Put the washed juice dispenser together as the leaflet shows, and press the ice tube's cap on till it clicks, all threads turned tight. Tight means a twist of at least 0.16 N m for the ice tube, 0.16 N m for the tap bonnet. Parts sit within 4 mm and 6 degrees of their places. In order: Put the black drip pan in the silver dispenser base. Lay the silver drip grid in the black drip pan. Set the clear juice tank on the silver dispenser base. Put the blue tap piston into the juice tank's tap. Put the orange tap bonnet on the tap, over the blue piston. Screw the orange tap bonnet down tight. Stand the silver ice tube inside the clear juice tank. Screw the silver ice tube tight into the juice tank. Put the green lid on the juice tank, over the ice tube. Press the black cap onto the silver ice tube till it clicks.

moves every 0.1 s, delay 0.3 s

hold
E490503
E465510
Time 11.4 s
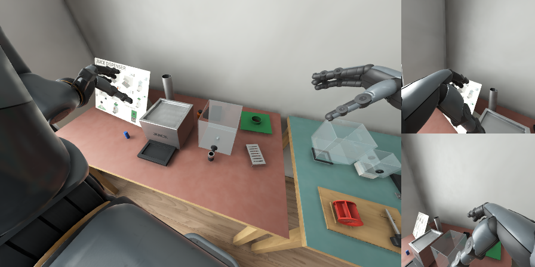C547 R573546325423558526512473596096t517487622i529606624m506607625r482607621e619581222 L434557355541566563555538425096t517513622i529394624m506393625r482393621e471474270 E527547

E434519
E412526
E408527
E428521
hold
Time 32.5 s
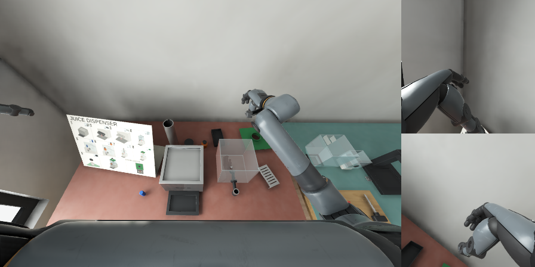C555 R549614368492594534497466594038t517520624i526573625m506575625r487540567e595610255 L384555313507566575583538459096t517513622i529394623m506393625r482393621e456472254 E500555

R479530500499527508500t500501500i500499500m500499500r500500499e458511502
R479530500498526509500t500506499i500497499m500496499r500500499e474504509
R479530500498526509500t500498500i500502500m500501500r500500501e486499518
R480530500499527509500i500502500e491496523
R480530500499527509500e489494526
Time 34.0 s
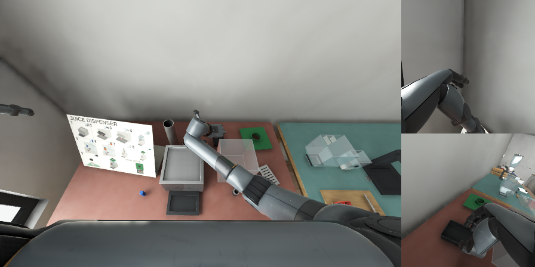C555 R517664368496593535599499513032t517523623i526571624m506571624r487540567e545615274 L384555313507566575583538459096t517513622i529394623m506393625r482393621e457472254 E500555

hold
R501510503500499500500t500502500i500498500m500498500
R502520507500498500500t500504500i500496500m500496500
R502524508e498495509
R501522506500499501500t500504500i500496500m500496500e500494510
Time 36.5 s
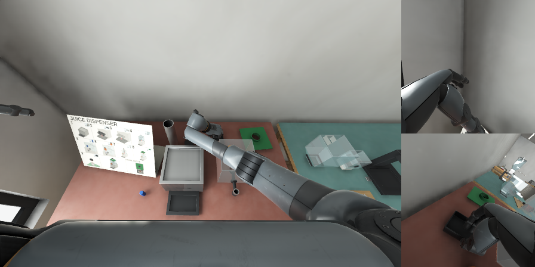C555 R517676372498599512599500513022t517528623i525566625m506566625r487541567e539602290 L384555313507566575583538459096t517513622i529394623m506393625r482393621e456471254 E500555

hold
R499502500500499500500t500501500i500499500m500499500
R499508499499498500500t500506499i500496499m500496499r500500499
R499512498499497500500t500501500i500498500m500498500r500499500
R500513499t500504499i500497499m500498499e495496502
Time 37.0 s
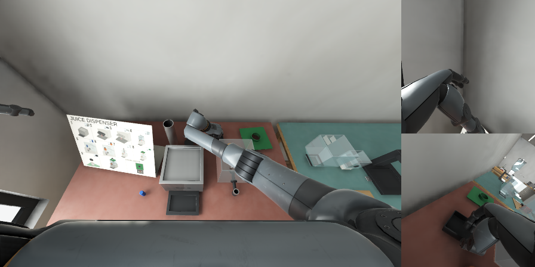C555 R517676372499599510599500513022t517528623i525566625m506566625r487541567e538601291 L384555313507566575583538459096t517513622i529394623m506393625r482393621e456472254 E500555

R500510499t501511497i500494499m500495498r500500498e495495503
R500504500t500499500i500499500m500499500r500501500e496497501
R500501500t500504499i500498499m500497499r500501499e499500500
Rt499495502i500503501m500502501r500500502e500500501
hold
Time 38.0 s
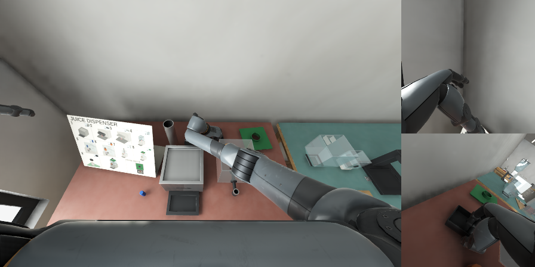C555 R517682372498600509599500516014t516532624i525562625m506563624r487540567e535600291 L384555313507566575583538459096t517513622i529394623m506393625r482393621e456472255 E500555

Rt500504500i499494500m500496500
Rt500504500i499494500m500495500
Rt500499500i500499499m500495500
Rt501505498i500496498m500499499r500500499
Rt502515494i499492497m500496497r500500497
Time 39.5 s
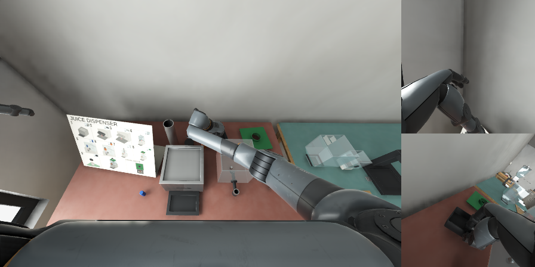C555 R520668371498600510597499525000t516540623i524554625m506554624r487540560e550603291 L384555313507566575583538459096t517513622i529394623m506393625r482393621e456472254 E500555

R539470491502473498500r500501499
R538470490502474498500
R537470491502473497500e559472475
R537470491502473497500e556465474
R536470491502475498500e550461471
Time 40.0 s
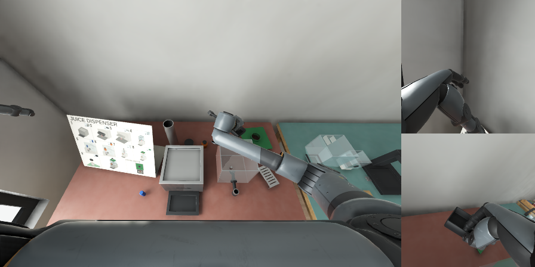C555 R541651366497599513574493567000t516540623i524554625m506554624r487542557e585603281 L384555313507566575583538459096t517513622i529394623m506393625r482393621e456472254 E500555

R535471492502476498500e544457470
R531475493502479498500e534458473
R524481494501484499500e523465479
R514488497501490500500e513476487
R506495499501495500500
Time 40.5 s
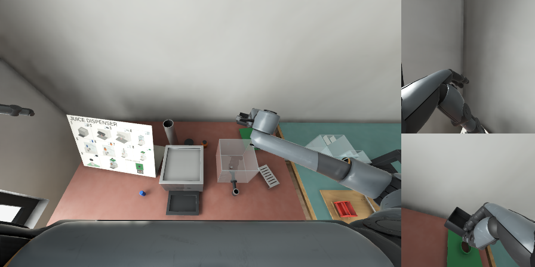C555 R560635362496599516533486593000t516540623i524554625m506554624r487542557e614584266 L384555313507566575583538459096t517513622i529394623m506393625r482393621e456472254 E500555

hold
hold
hold
B497500500
B486500500
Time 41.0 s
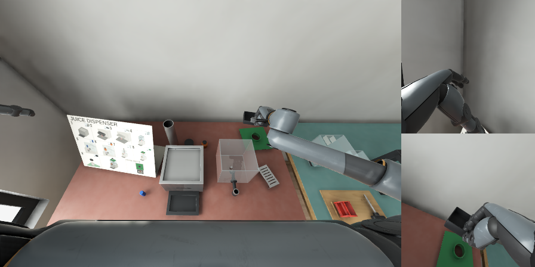C555 R565631361494598517520485597000t516540623i524554625m506554624r487542557e621573259 L384555313507566575583538459096t517513622i529394623m506393625r482393621e456472254 E500555

B471500500
B457500500
B449500499
B445500499
B448500500
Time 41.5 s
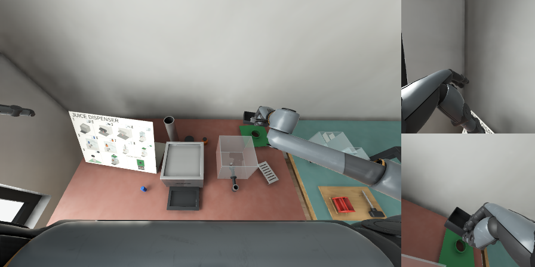C555 R565632360494599516521486597000t516540623i524554625m506554624r487542557e621573259 L384555313507566574583537459096t517513622i529394623m506393625r482393621e456471254 E500555

B456500500
B469500500
B485500500
B497500507
B501500522
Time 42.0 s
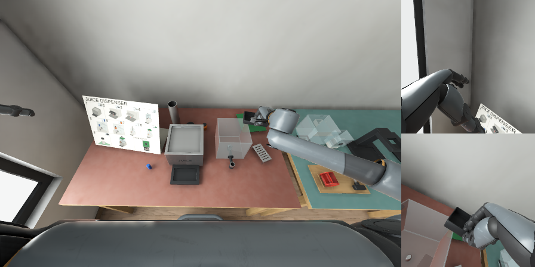C555 R565631361494598517521484597000t516540623i524554625m506554624r487542557e621573263 L384555313507565575583538459096t517513622i529394623m506393625r482393621e456472258 E500555

L499501504 B501500542
R498499500 L497500498 B500500557
R496497498500500499500t505523490i499485493m500489494r500501500 B500500564
B500500562
B500500554
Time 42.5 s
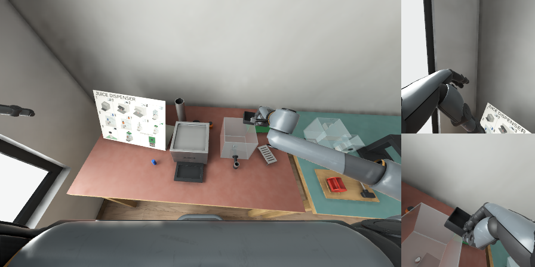C555 R565632360494598516521485597000t516540623i524554625m506554624r487542557e620573258 L384555313507566575583538459096t517513622i529394623m506393625r482393621e455471253 E500555

R502501501 B500500539
B500500521
R502499499 L502499500
R502499498 L502499500
L501500500
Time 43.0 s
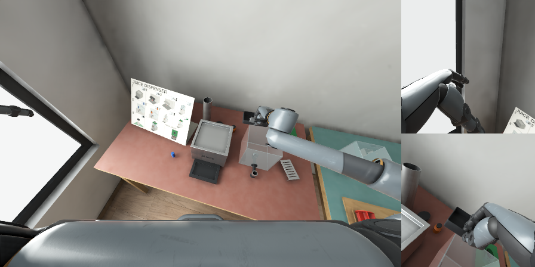C555 R565632361495599516521485597000t517540623i524554625m506554624r486543557e621574259 L383555313507566575583538459096t517513622i529394623m506393625r482393621e456472254 E500555

hold
hold
hold
hold
hold
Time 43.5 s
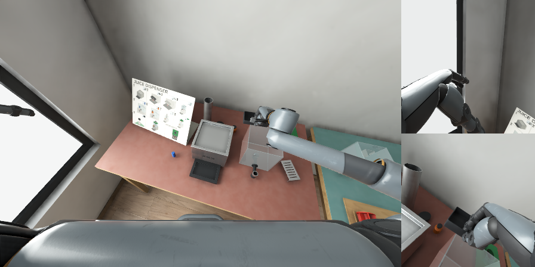C555 R565631361495598516521485597000t517540623i524554625m506554624r486543557e621573260 L384555313507566575583538459096t517513622i529394623m506393625r482393621e456472255 E500555

R488498491
R475496481
R463497471
R455499465
R452500463e488523505
R452501463e485526507
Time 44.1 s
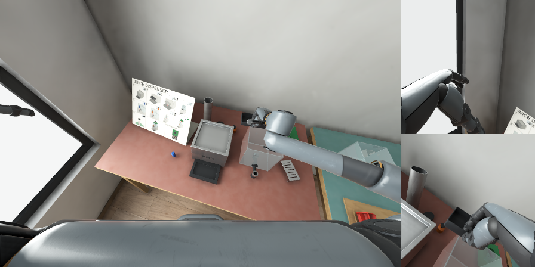C555 R562631358494598516521485597000t517540623i524554625m506554624r486543557e620575259 L384555313507566575583538459096t517513622i529394623m506393625r482393621e456472254 E500555

R451501463e480530509
R451501463e475533510
R451501463e470533511
R451502463e466533511
R453508464e463532509
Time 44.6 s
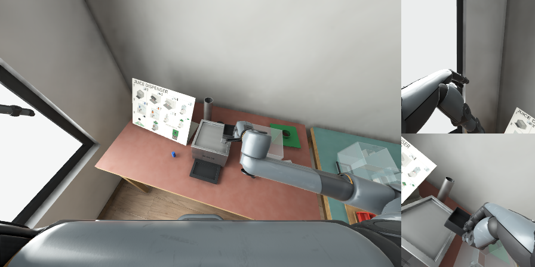C555 R535631336495598517521485597000t517540623i524554625m506554624r486543557e613589262 L384555313507566575583538459096t517513622i529394623m506393625r482393621e456472255 E500555

R456517466e463529505
R464531472e471522499
R475545480e480516493
R488554489e491510490
R497557496e497505491
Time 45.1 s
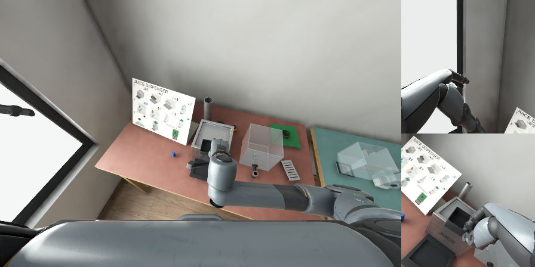C555 R509635316495598517521485597000t517540623i524554625m506554624r486543557e595606266 L384555313507566575583538459096t517513622i529394623m506393625r482393621e456472255 E500555

R501553499e498503493
R501546500e497503495
R501535500e496503497
R500525500
R501514500
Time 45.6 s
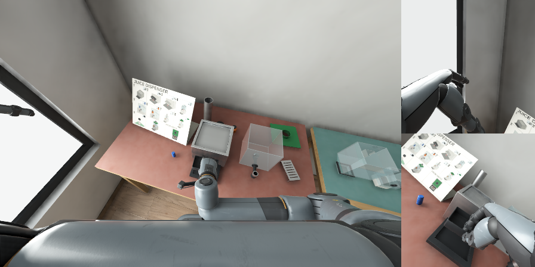C555 R502662310495598517521485597000t517540623i524554625m506554624r486543557e588612262 L384555313507566575583538459096t517513622i529394623m506393625r482393621e456472255 E500555

R501504500
hold
hold
R500499500499501500500
R500500500495503502500
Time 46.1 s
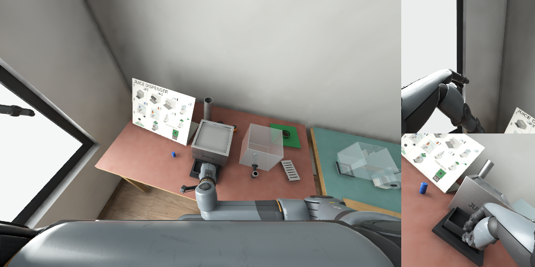C555 R502674311494598516521485597000t517540623i524554625m506554624r486543557e587613261 L384555313507566575583538459096t517513622i529394623m506393625r482393621e456472255 E500555

R501501500491504503500
R501503500493503502500
R501505501
R500504501
R500503502
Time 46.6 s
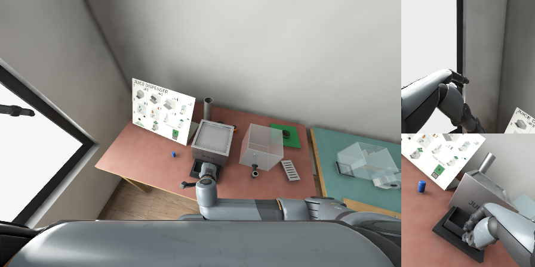C555 R502675310492599508525494597000t517540623i524554625m506554624r486543557e587613260 L384555313507566575583538459096t517513622i529394623m506393625r482393621e456472255 E500555

R500503501502500500500
R500504500504500499500
R500506498505500498500
R500506498506500499500
R500505498506500499500
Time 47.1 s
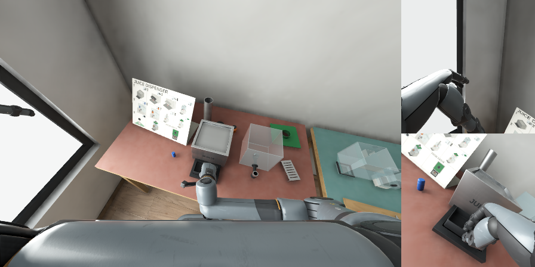C555 R502677311492599509526493596000t517540623i524554625m506554624r486543557e586614260 L384555313507566575583538459096t517513622i529394623m506393625r482393621e456472255 E500555

R500504498
hold
R500500500
hold
hold
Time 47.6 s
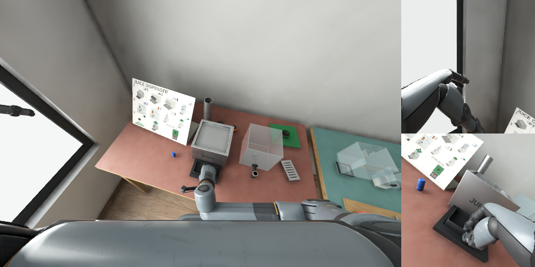C555 R502679311494598518526484595000t517540623i524554625m506554624r486543557e585615259 L384555313507566575583538459096t517513622i529394623m506393625r482393621e456472255 E500555

hold
hold
hold
Rt502512496i499492497m500494497
R500500499t500501500i500499500m500499500
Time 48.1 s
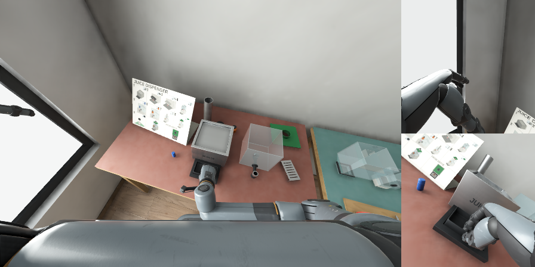C555 R502679310494598517526485595000t517540623i524554625m506554624r486543557e585615259 L384555313507566575583538459096t517513622i529394623m506393625r482393621e456472255 E500555

Rt500499500i500501500m500501500
Rt500499500i500501500m500502500
Rt500498499i500502499m500502499
Rt500497500i500502500m500502500
Rt500491500i501509500m500506500r500499504
Rt500490501i501507500r500498506
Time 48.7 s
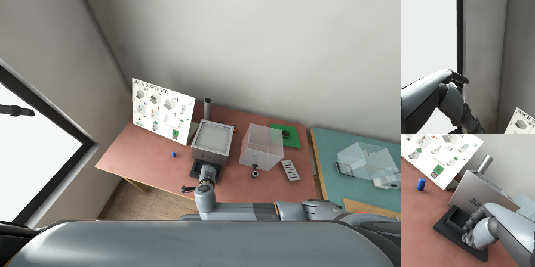C555 R502679310494598517526485595001t517539623i524556625m506556624r486543557e585615259 L384555313507566575583538459096t517513622i529394623m506393625r482393621e456472255 E500555

Rt500489501i500504499r500498507
Rt500491501r500499505
Rr500499504
R501501500t499494501
hold
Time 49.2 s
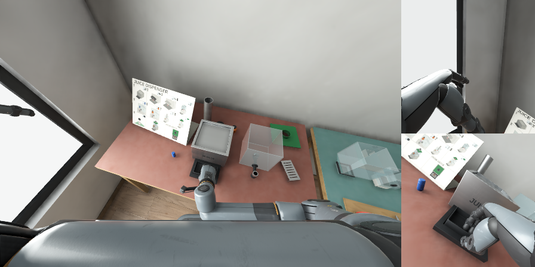C555 R502678310494598517526485595016t517531623i525564625m506562624r487541563e585615259 L384555313507566575583538459096t517513622i529394623m506393625r482393621e456472255 E500555

R500500500t499501500
R500492500t500504500
R500480500t500505500
R500473500
R500472500
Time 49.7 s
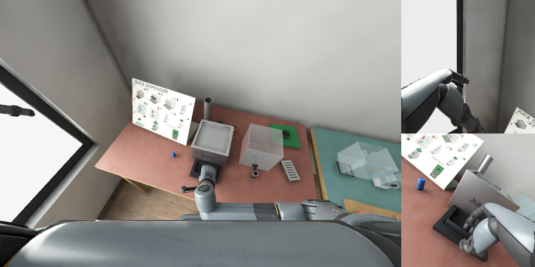C555 R502678310494598517526485595021t516526624i525563624m506563624r487540566e585615259 L384555313507566575583538459096t517513622i529394623m506393625r482393621e456472255 E500555

R500478501e503497504
R500490500
R500498500
hold
hold
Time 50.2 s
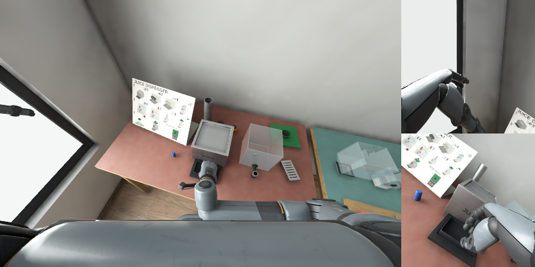C555 R503666310494598517526485595016t517530624i525563624m506563624r487540566e587613259 L384555313507566575583538459096t517513622i529394623m506393625r482393621e456472255 E500555

R488489502500501498500
R475477505499502496500
R464467507498503495500
R459460509497504495500e447508521
R460455510497504494500e445502525
R469452512497502494500e452497523
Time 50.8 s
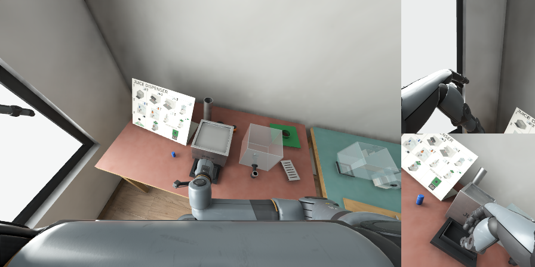C555 R497661311497599517527485595016t517530624i525563624m506563624r487540566e581616261 L384555313507566575583538459096t517513622i529394623m506393625r482393621e455472255 E500555

R499456515497499497500e486494517
R530464517497495500500
R551477516498493503500
R560487513499492504500
R562491511499492504500e569483481
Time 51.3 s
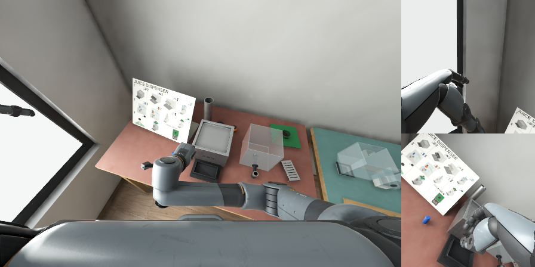C555 R483637317507599511529487595016t517530624i525563624m506563624r487540566e559616272 L384555313507566575583538459096t517513622i529394623m506393625r482393621e457472255 E500555

R561491512499492504500
R560491512500492504500
R560492512500492503500
R561492512499492503500e555455462
R562492511499492504500e546450460
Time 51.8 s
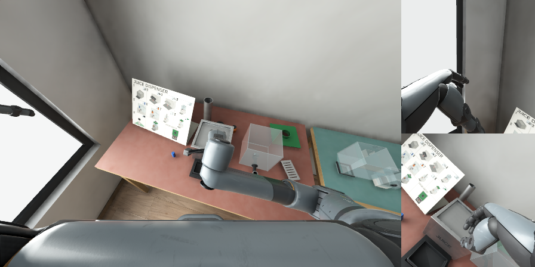C555 R514629325499600508515492598016t517530624i525563624m506563624r487540566e592609265 L384555313507566575583538459096t517513622i529394623m506393625r482393621e455472255 E500555

R561492512499492504500e538449458
R560491512500493504500
R561490513500493504500
R561491513500492504500
R561491513500492504500
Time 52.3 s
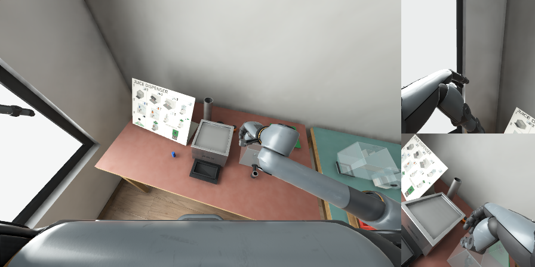C555 R547624331491599505500495600016t517530624i525563624m506563624r487540566e619584244 L384555313507566575583538459096t517513622i529394623m506393625r482393621e455472255 E500555

R560491513499492504500e505458490
R561490514499492504500e502469498 Le502500499
R561490514500493503500e501485502
R561490513499493503500e501501506
R560492511499492504500 Le500500501
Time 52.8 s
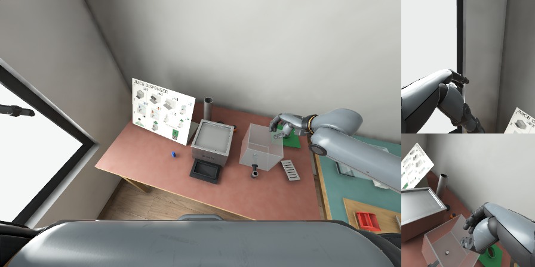C555 R580620338483598502485495599016t517530624i525563624m506563624r487540566e627556232 L384555313507566575583538459096t517513622i529394623m506393625r482393621e456472255 E500555

R558498508500492503500
R556509502500494501500
R541527490500499498500
R524542478501503494500
R508550470501507492500
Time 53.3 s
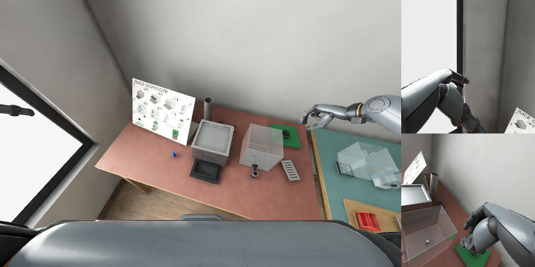C555 R611615345476597499472495596016t517530624i525563624m506563624r487540566e627557236 L384555313507566575583538459096t517513622i529394623m506393625r482393621e456471255 E500555

R497552468501509491500e497497471
R491554467502509490500e498493477
R490554468502509491500e496501478
R490552472502508493500e490524476
R491549476502507494500
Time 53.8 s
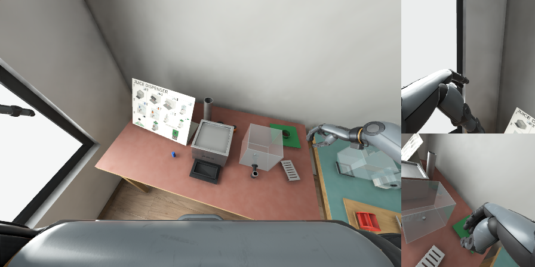C555 R626638334485599501478496597016t517530624i525563624m506563624r487540566e626563228 L384555313507566575583538459096t517513622i529394623m506393625r482393621e456472255 E500555

R494540485502504495500
R497530492
R499516498
R500505500
hold
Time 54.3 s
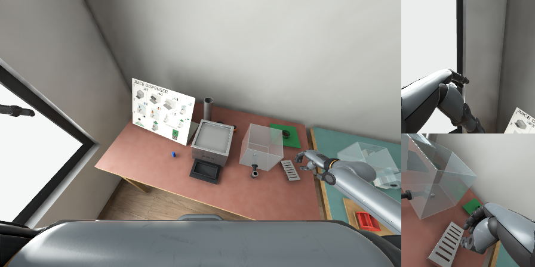C555 R622665320498600505490495599016t517530624i525563624m506563624r487540566e619576216 L384555313507566575583538459096t517513622i529394623m506393625r482393621e456472255 E500555

hold
hold
hold
Rt500498501i500503501m500501501
Rt499483502i502521501m500512501r500500506
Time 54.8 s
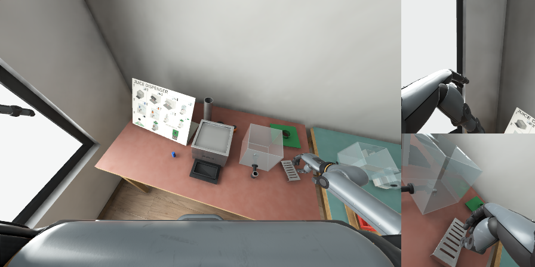C555 R622669320499600506490494599016t517530624i525563624m506563624r487540566e618579215 L384555313507566575583538459096t517513622i529394623m506393625r482393621e456472255 E500555

Rt499459498i504539497m500536499r500509528
Rt500444487i505552487m500554490r497548547
Rt501454483i504542483m500552483r494575534
Rt501472484r494573509
Ri501512491m500515490
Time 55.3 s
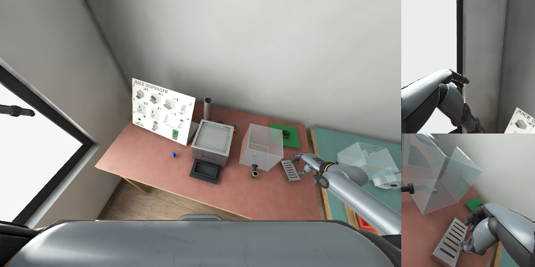C555 R622669320499600506490494599037t516520625i526577626m506570625r487540571e618579215 L384555313507566575583538459096t517513622i529394623m506393625r482393621e456472255 E500555

Rt500495495r498516493
Rr499510494
Rt500502501i500499502m500498503r500502500
Rt500506506i499493507m500492507r501494507
Rt500511510i499489510m500488510r501490509
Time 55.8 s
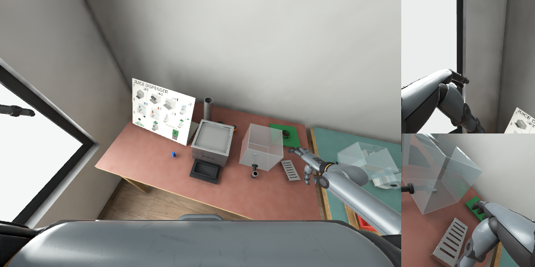C555 R622669320499600506490494599096t516464607i532629607m506631608r480624608e618579215 L384555313507566575583538459096t517513622i529394623m506393625r482393621e456472255 E500555

Rt500511508i499487510m500488509r501490508
Rt500505503i499492505m500494504
Rt500502500i499495502m500496502
Rm500498501
hold
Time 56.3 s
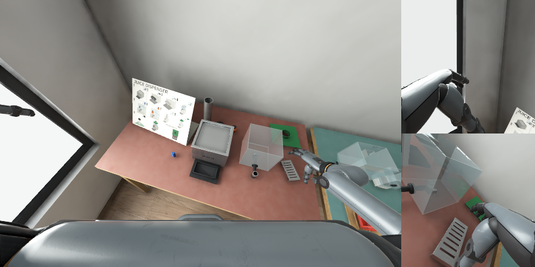C555 R622669320499600506490494599096t517474616i531619616m506620617r481619614e618579215 L384555313507566575583538459096t517513622i529394623m506393625r482393621e456472255 E500555

hold
Rt500499499i500502499
Rt500502501i500499501m500498501
Rt500501500i500501500m500499500
Rt500502501
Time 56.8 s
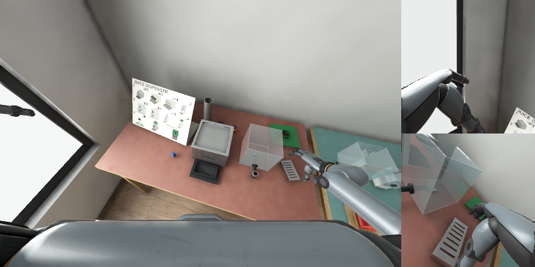C555 R622669320499600506490494599096t517478617i530614618m506616620r481616616e618579215 L384555313507566575583538459096t517513622i529394623m506393625r482393621e456472255 E500555

Rt500500499i500500501m500501500
Rt500499500i500499501m500501500
R499501500t500499500i500499500
R495509500
R490518500
R489522500500500499500
R492522500
R496519500
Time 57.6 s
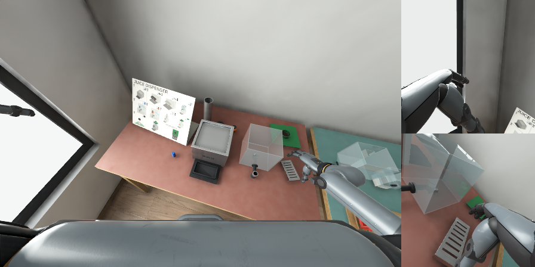C555 R621671320499600506490494599096t517478617i530614619m506615620r481616616e618581215 L384555313507566575583538459096t517513622i529394623m506393625r482393621e456472255 E500555

R499516500
R500510501
hold
R500500502
R500499502
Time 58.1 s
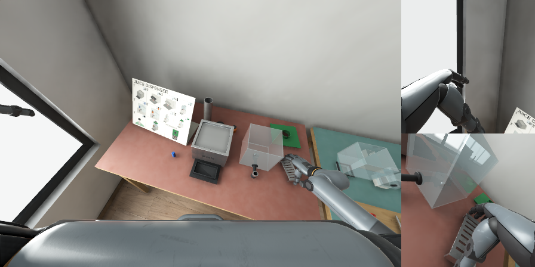C555 R617683320500600505490495599096t517478617i530614618m506615620r481616616e613590217 L384555313507566575583538459096t517513622i529394623m506393625r482393621e456472255 E500555

R500499502
R500500502
R500500502
hold
hold
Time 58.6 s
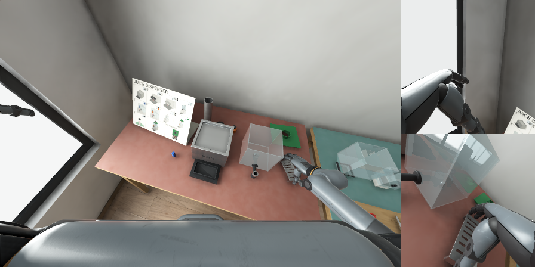C555 R617683321500600506490495599096t517478617i530614618m506615620r481616616e613591218 L384555313507566575583538459096t517513622i529394623m506393625r482393621e456472255 E500555

hold
Ri500497502m500495502r500495502
Ri499495502m500495501
Rm500495501r500495502
Ri499495502m500495501r500495502
Ri499495502m500495501r500495502
Ri499495502m500495501r500495501
